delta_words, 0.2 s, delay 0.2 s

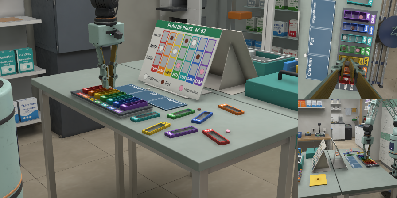R -169 471 1733, 1 100 2, -80 2 -60, 16. Base. Camera 546, 0 30 95, 100 1 0

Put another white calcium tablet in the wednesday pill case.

R left 2 down 14 near 8 tipnear 1 close 16 B500500500
